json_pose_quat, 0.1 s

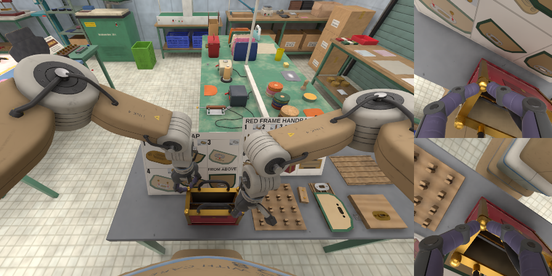R 268 -122 165, 0 0 -100, -52 86 0, 8, tips 0 -12 143, 0 12 145. L 352 70 165, 0 0 -100, 52 -86 0, 9, tips 0 13 145, 0 -12 145. Base. Head 0 48. Camera 93 -1 731, 67 0 -74, 0 -100 0
{"right": {"position": [0.268, -0.122, 0.165], "rotation": [0.001, 0.269, -0.963, -0.002], "gripper": 0.008, "thumb": [0.000, -0.012, 0.143], "index": [0.000, 0.012, 0.145]}, "left": {"position": [0.352, 0.070, 0.165], "rotation": [0.001, 0.963, 0.269, -0.001], "gripper": 0.009, "thumb": [0.000, 0.013, 0.145], "index": [0.000, -0.012, 0.145]}, "base": [0.000, 0.000, 0.000], "head": [-0.001, 0.837]}

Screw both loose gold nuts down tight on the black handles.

{"right": {"position": [0.270, -0.123, 0.162], "rotation": [0.002, 0.278, -0.961, -0.002], "gripper": 0.013, "thumb": [0.000, -0.016, 0.143], "index": [0.000, 0.015, 0.145]}, "left": {"position": [0.352, 0.070, 0.163], "rotation": [0.000, 0.958, 0.285, -0.002], "gripper": 0.015, "thumb": [0.000, 0.017, 0.145], "index": [0.000, -0.016, 0.145]}}
